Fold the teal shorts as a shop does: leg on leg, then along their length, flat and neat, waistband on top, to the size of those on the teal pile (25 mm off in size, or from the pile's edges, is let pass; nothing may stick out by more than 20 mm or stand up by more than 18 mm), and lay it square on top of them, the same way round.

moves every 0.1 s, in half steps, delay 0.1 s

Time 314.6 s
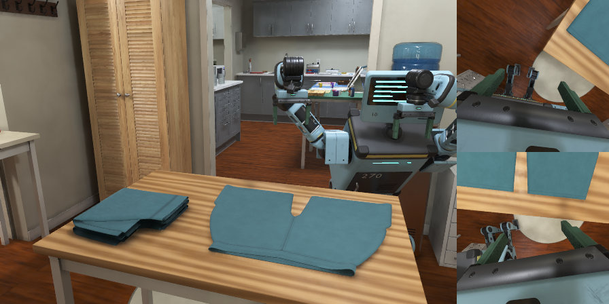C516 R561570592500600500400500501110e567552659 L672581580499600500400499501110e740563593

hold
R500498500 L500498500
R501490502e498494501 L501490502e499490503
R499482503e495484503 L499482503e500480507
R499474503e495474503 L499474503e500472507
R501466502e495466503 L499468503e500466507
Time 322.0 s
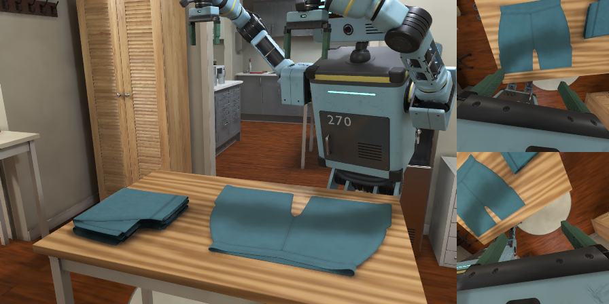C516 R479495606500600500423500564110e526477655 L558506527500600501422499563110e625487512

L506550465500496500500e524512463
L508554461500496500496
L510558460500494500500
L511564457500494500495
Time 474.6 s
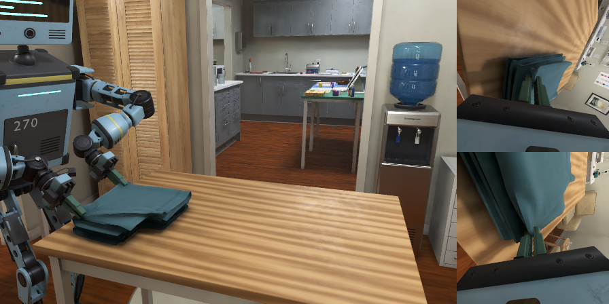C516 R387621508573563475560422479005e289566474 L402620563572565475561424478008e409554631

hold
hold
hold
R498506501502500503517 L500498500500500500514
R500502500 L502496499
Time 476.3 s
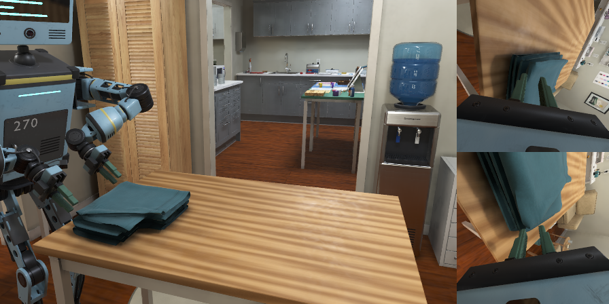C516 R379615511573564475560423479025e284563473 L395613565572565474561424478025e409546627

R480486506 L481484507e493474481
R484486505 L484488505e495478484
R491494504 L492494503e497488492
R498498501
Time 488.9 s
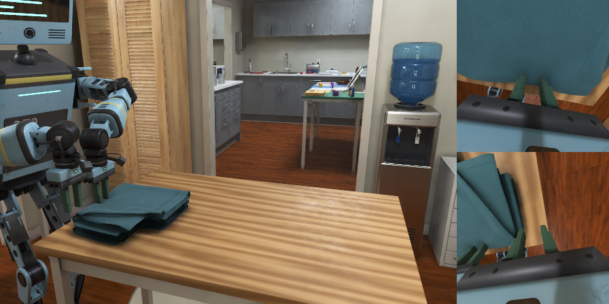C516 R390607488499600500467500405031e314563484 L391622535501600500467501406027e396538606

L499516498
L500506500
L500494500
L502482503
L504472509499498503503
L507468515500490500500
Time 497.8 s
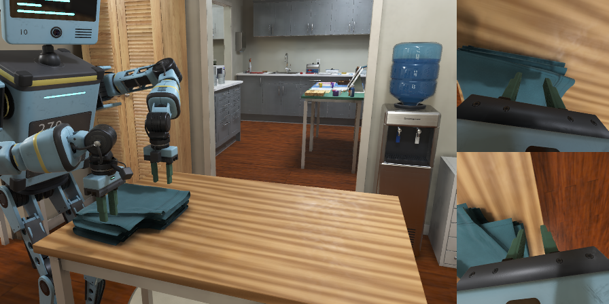C516 R420607474499600500467500405031e343564471 L440612552500600500594500467045e440521621

L492516503
L492520503
L493526504
L495530503
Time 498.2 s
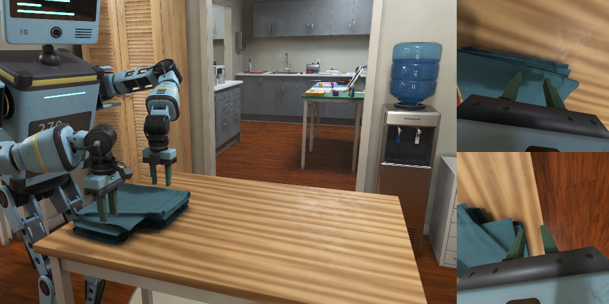C516 R420607474499600500467500405031e343564471 L439615552500600500594500467045e440522620

L497532502
L498530501
L498526501
L498524501
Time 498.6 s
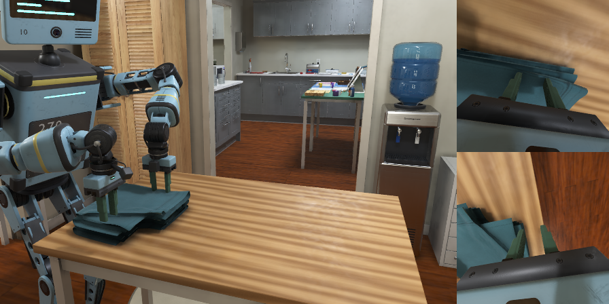C516 R420607474499600500467500405031e343564471 L438622553500600500594500467044e441526619

L498524501
hold
hold
hold
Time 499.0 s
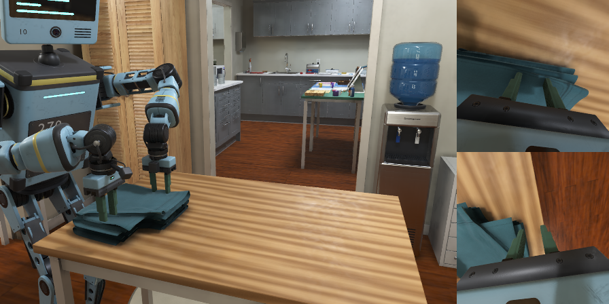C516 R419607475499600500467500405031e343564471 L438622553501600500594500467044e440526619

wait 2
L500510500
L502496499
L508484497
L514472496500500500497
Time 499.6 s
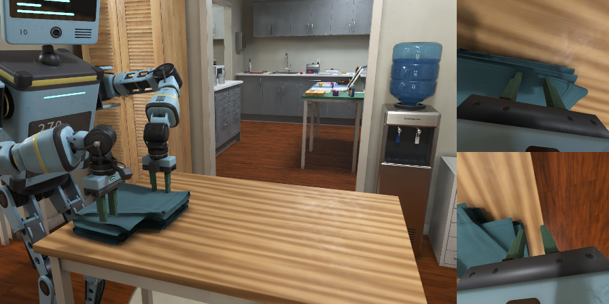C516 R420608475499600500467500405031e343564471 L438621553500600500594500467044e441526619

L521466491
L526470488500500500494
L532476487
L536482486500500500495
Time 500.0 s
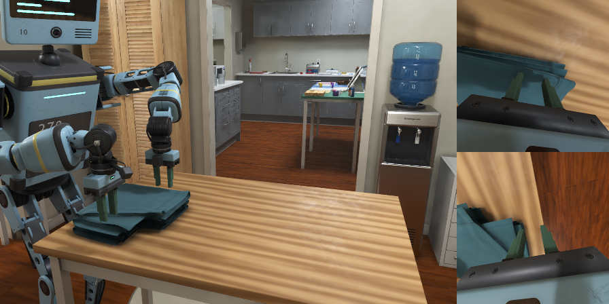C516 R420607474500600500467500405031e343564471 L442615551500600501594500467039e440524620

L539490487
L538498485500500500496
L534504486e496512486
L530508488e495510484
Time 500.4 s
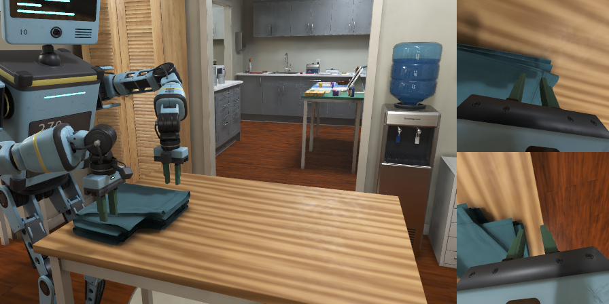C516 R420607474499600500467500405031e343564471 L451612548500600501594500467030e440526618

L523512492
L516514495
L512514497
L508512497
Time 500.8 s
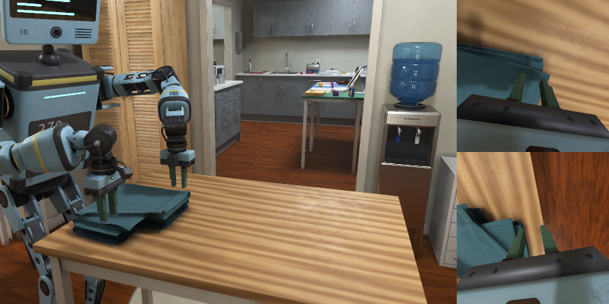C516 R420607474499600500467500405031e343564471 L456615546500600501594501467030e439529615

hold
L500504500
hold
hold
hold
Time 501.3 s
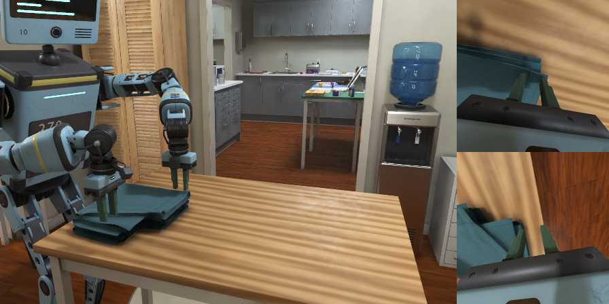C516 R420607474499600500467500405031e343564471 L457617546500600500594500467030e439530614

L500506500
L498514501
L498520501
L500524500
L500524500
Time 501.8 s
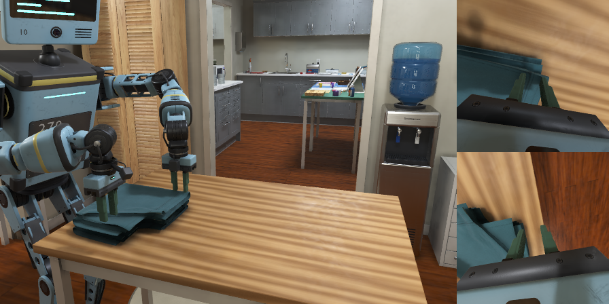C516 R420607474499600500467500405031e343564471 L457619546500600501594500467030e439532614

L498524501
L500520500
L501520502
L502518503
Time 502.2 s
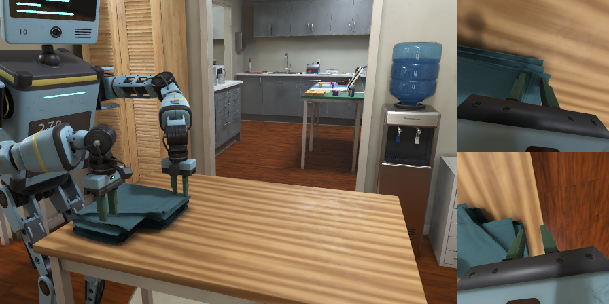C516 R420607474500600500467500405031e343564471 L456623545500600500595500467030e439534613

L502522503
hold
L502524503
hold
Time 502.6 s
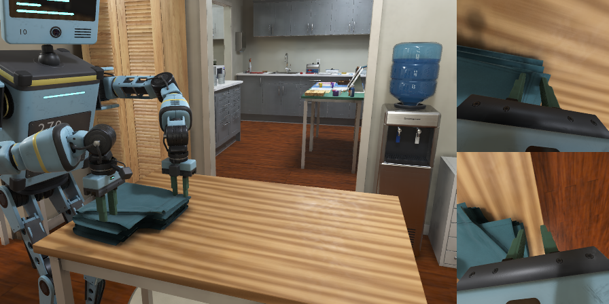C516 R419607475499600500467500405031e343564471 L456623545500600500595500467030e439535613

hold
hold
L502524503
hold
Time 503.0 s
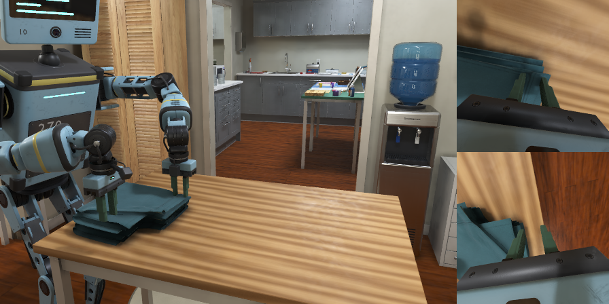C516 R419607475499600500467500405031e343564471 L456623545499600500595501467030e439535613

hold
hold
hold
hold
R509500499 L500512504
